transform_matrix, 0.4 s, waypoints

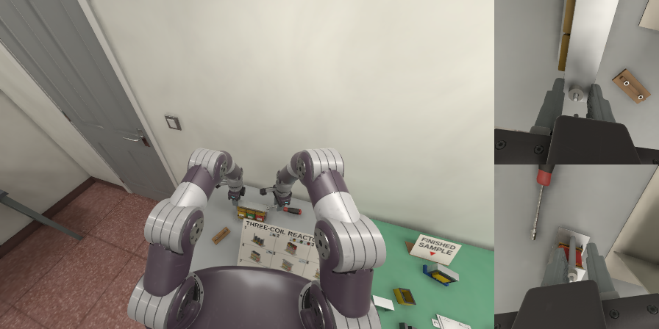R 464 -123 170, 0 0 -100, -94 -34 0, 26. L 495 92 147, 0 0 -100, -98 18 0, 31. Base. Camera 24 5 905, 70 5 -71, 6 -100 0
right matrix: 0.337 -0.942 -0.001 0.464 -0.942 -0.337 0.004 -0.123 -0.004 0.000 -1.000 0.170; gripper: 0.026
left matrix: -0.178 -0.984 0.001 0.495 -0.984 0.178 0.000 0.092 0.000 -0.001 -1.000 0.147; gripper: 0.031
base: 0.000 0.000 0.000

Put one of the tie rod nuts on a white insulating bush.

right matrix: 0.393 -0.919 0.006 0.459 -0.919 -0.393 0.006 -0.106 -0.003 -0.008 -1.000 0.178
left matrix: -0.074 -0.997 0.002 0.497 -0.997 0.074 0.001 0.124 -0.001 -0.001 -1.000 0.182
